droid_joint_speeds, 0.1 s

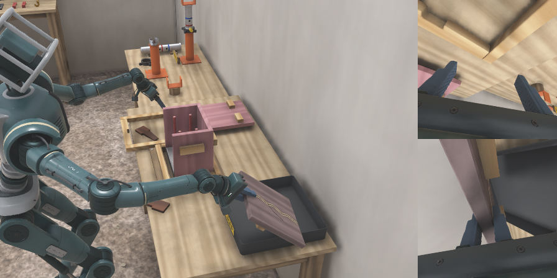R joints 79 60 -86 65 -95 30 104, 684 -470 238, 80 6 -59, -59 16 -79, 18. L joints 42 40 -20 61 37 -69 14, 620 496 107, 47 15 -87, -31 95 0, 95. Torso joints 373. Base. Camera 152 -1498 1241, 29 78 -56, 94 -35 0

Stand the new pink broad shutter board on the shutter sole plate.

[-0.02, 0.05, -0.01, 0.07, -0.11, -0.11, 0.08, 1.00, -0.01, 0.00, 0.00, 0.02, -0.01, -0.01, 0.01, 0.14, 0.000, 0.096, 0.066, -0.22]
